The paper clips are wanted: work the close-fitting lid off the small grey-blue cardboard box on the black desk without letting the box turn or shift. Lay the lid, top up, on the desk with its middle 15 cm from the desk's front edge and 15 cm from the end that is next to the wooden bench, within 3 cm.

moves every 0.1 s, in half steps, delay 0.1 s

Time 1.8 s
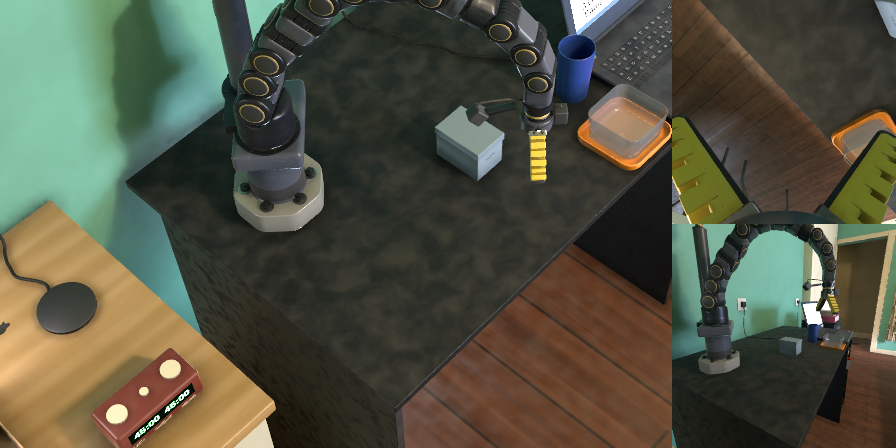C553 R551839539501600500500500600088e513760548

hold
R491504519500510500500
R476508548500524500500
R464514572500532500500
R457522589500534500500
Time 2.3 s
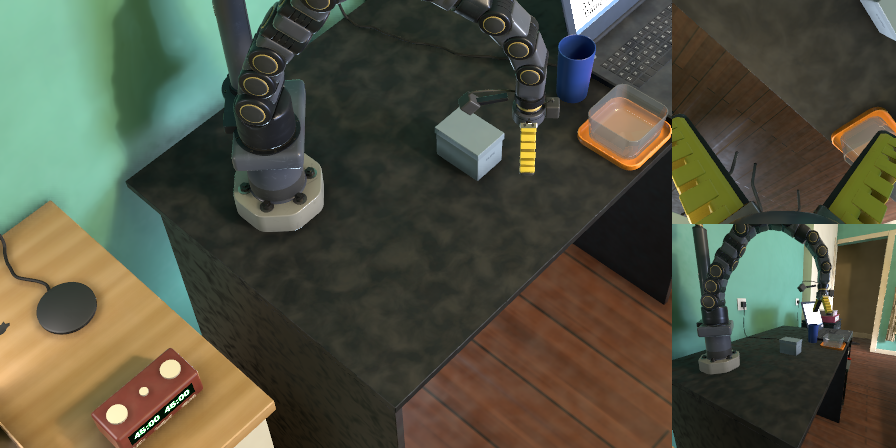C553 R548840545501600500512500599088e512759552

R452530595501536502500
R452534595501536502500
R456542594500536500500
R455550590500534500500
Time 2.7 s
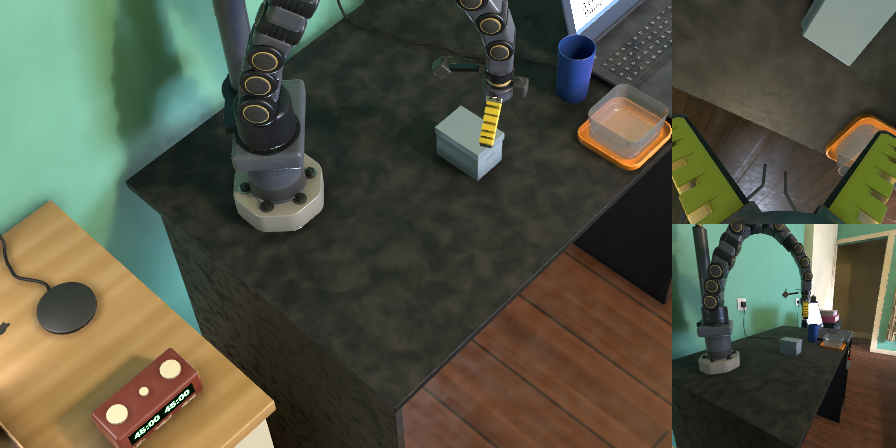C553 R538847566500600500538500593088e508759568

R459560582500534500500
R464570572500536500500
R472574554501536502500
R482570532500534500500
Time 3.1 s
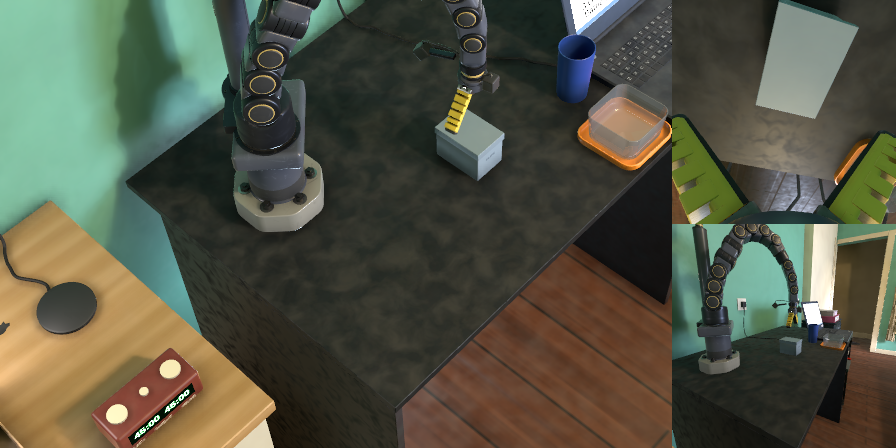C553 R530861583500600499561500580088e507766584

R492548517502526499500
R497522505
R500504500500502500500
hold
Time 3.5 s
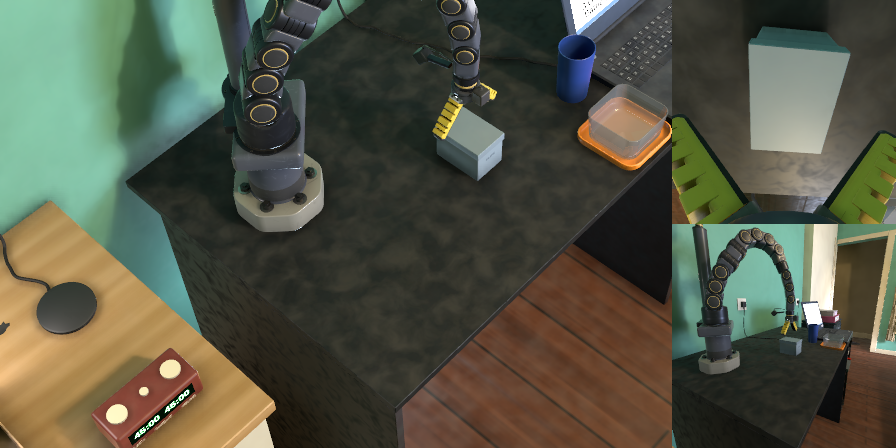C553 R528870586500600500572500570088e511774588

hold
R504512501
R511534503500498500500
R513542502
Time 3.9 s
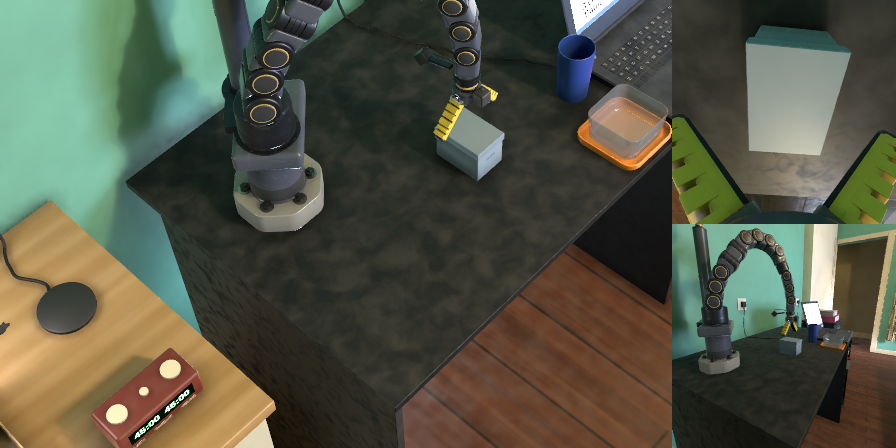C553 R529871586500600500572500570088e512775588

R509538502502498499500
R502526499
R500510500
hold
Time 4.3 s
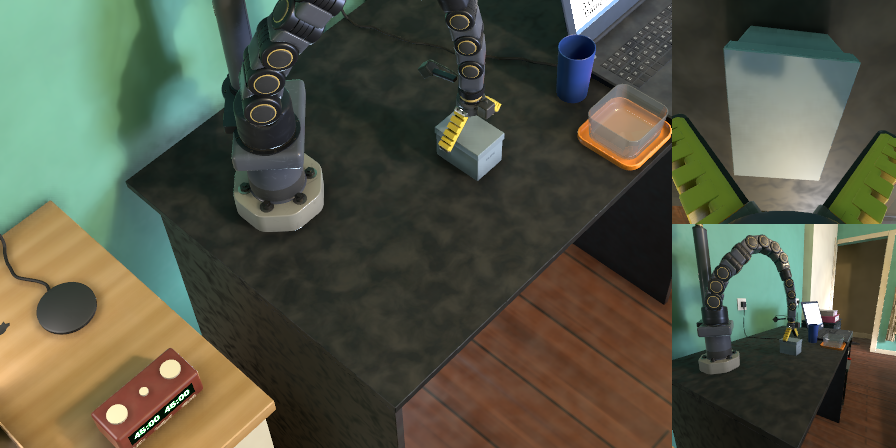C553 R530879586500600501571500571088e516782588

hold
R500500500500500500471
hold
hold
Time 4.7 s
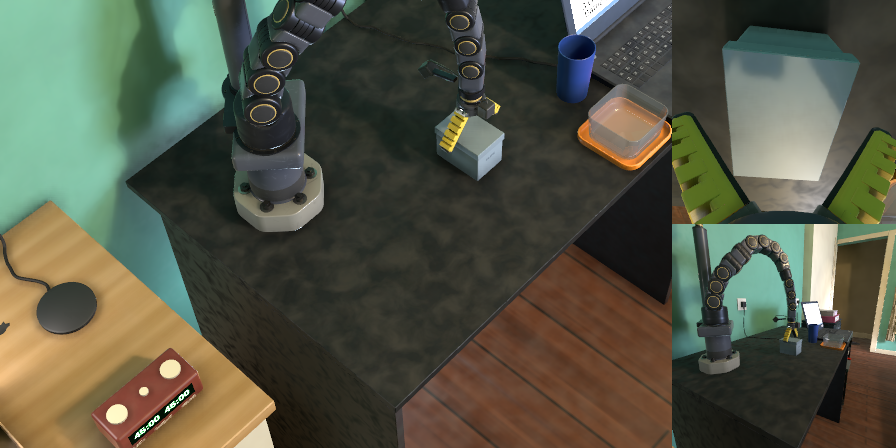C553 R530878586500600501571500571076e516782588

hold
hold
R500496500
R500490500500500500494
R500484500
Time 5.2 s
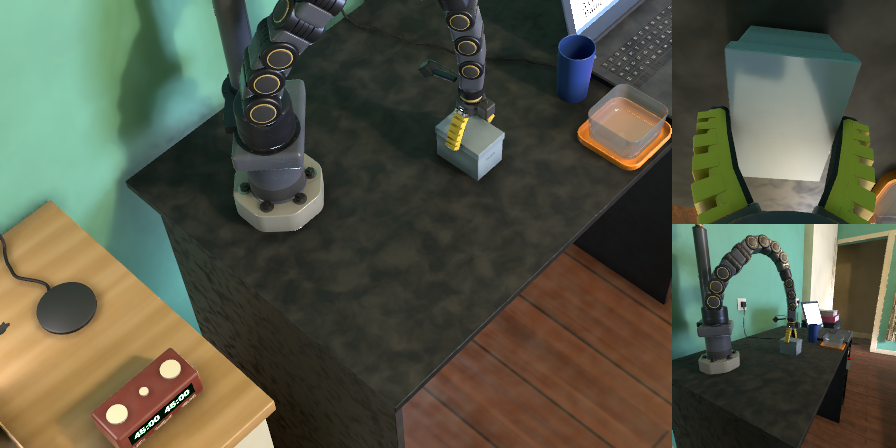C553 R530878586500600501571500571063e516782588

R500482500
R500476500
R500470500
R500476500
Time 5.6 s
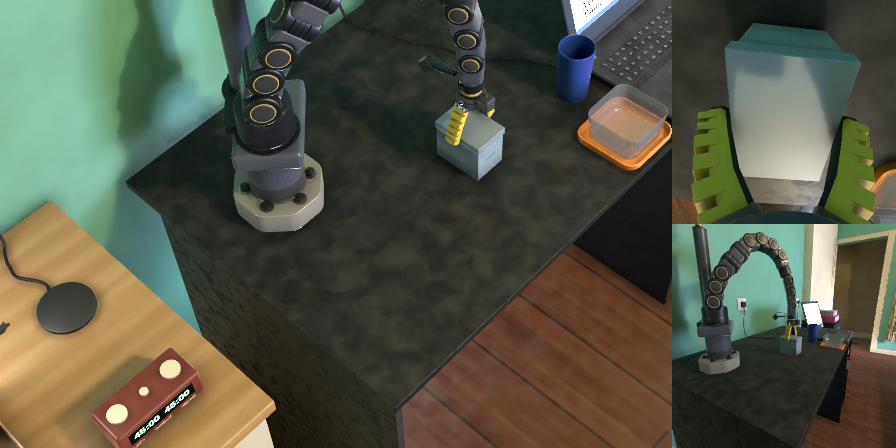C553 R530874586500600501571500571063e514778588

hold
hold
R501498496
R495492476
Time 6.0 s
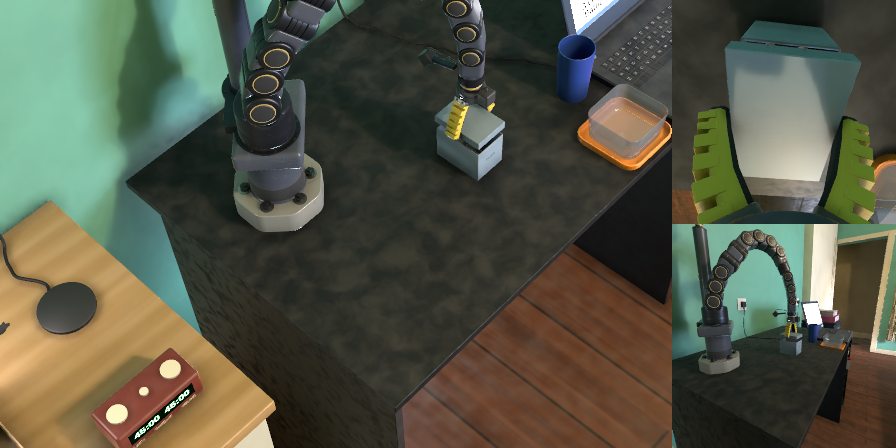C553 R530871586500600501571500571063e513776588

R488488451
R481488426
R477492411
R470496402
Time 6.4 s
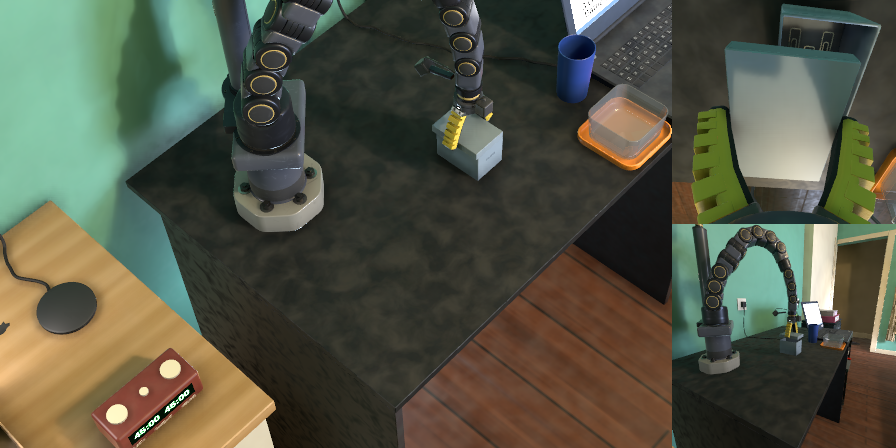C553 R528869576500600501571499571063e512773579

R465498400
R461502401
R458504402
R454508403
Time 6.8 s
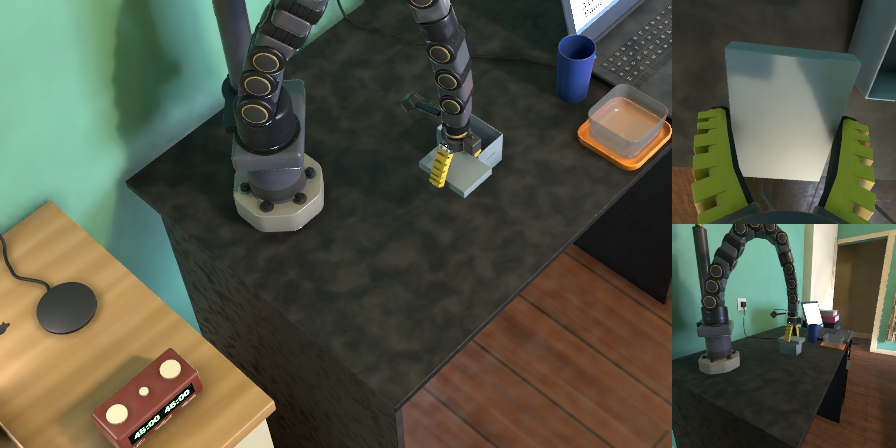C553 R521869554500600501571500570063e509772559

R450512404
R447516409500498500500
R446518411
R444526414
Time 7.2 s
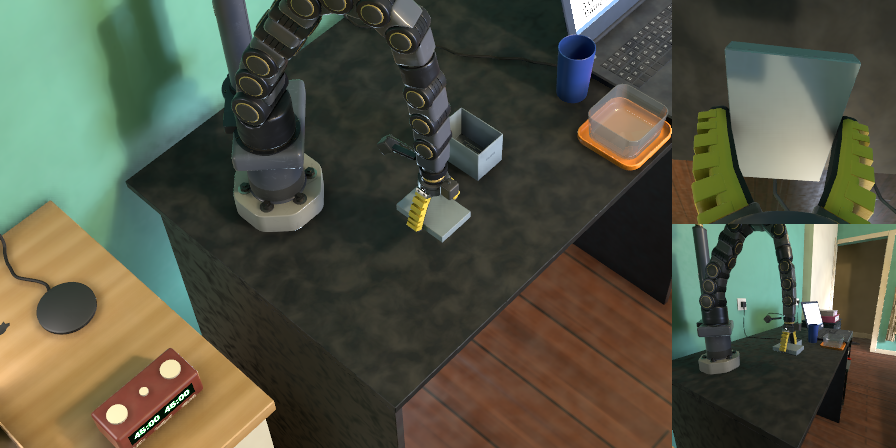C553 R510871534500600501571500571063e502773538

R442536419
R442550429
R450560439
R467564457499502498500
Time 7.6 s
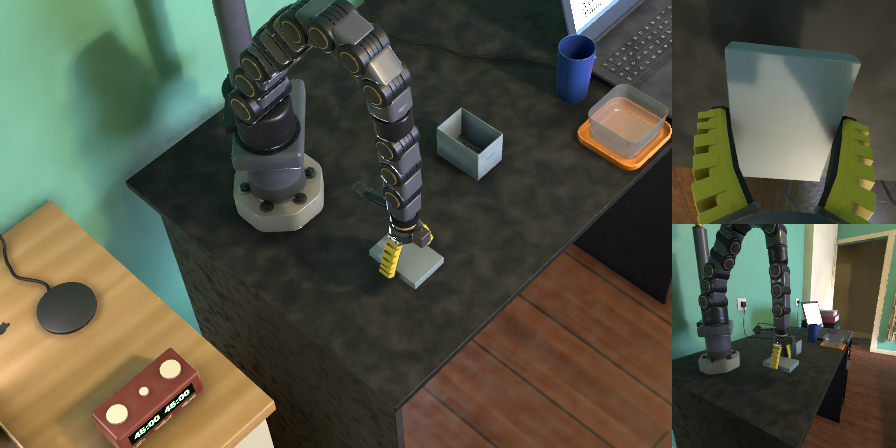C553 R497879516500600501570500571063e494781519

R481564478
R491548492
R496530499
R499514502
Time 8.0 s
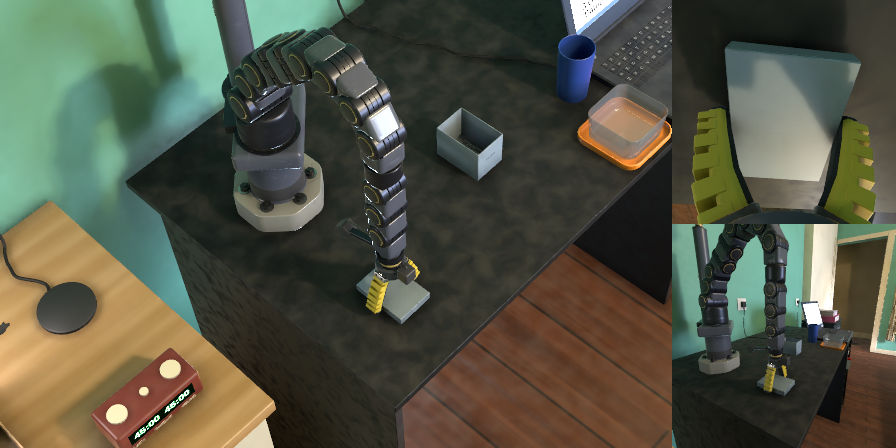C553 R492892510500600501571499571063e492793508

R501506502
hold
hold
R500502500500500500525
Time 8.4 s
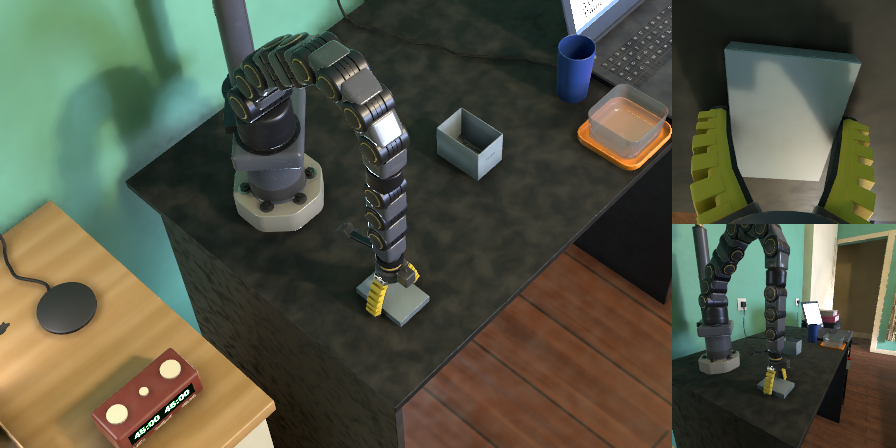C553 R492894510500600500571500571063e493795508

hold
hold
hold
R501492502
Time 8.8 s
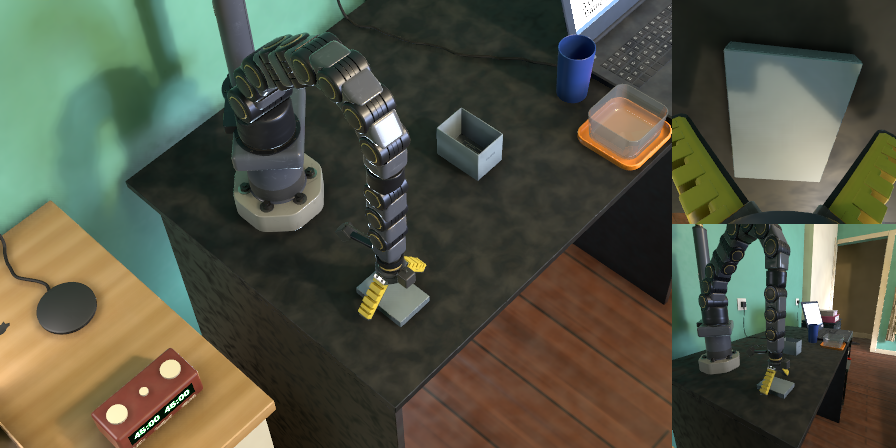C553 R492894510500600500571500571088e493795508

R500482500
R500462500
R500436500
R502418499
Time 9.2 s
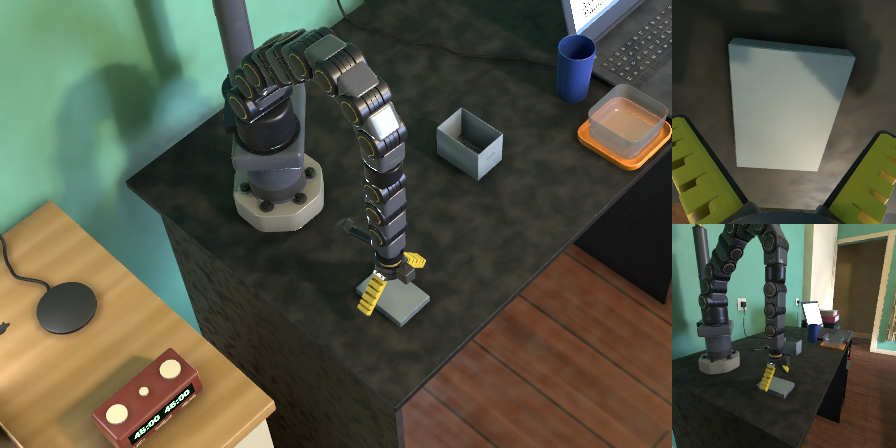C553 R492890510500600500571500571088e492791509

R501418498
R500438500
R502470499
hold
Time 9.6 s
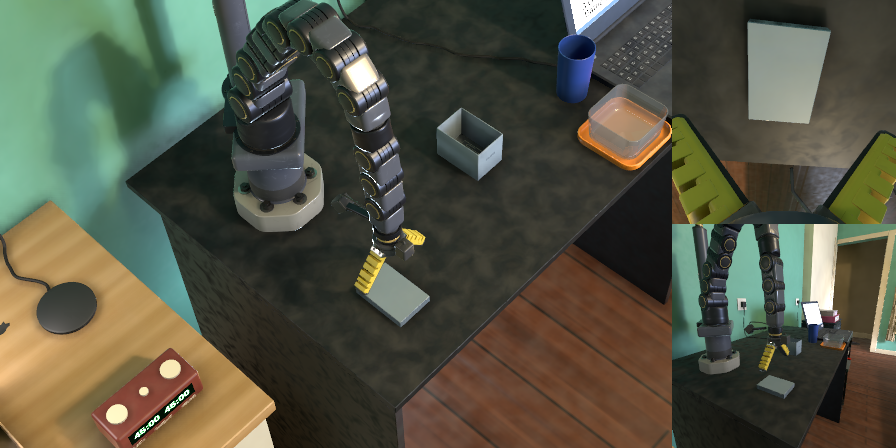C553 R492873510500600500571500570088e486775516

hold
hold
hold
hold
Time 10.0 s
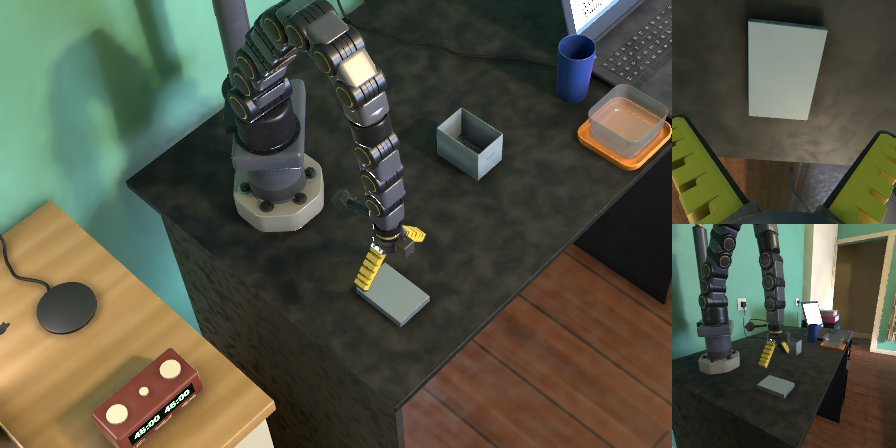C553 R492872510500600500571500570088e486775516

hold
hold
hold
hold
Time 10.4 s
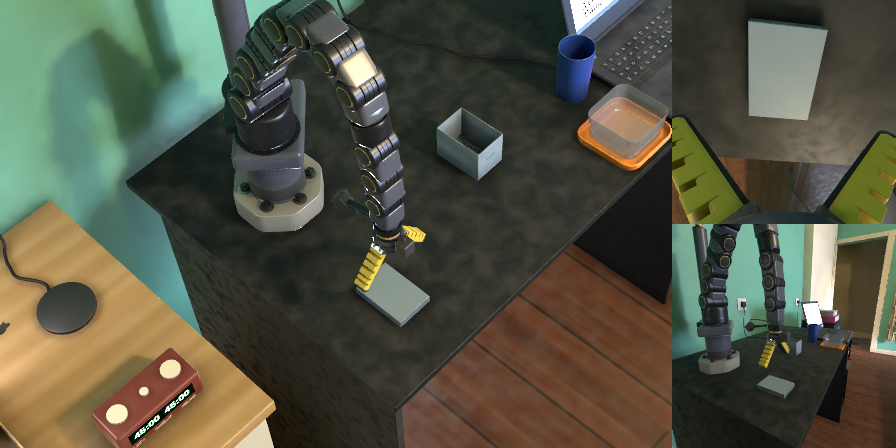C553 R492872510500600500571500570088e486775516

done
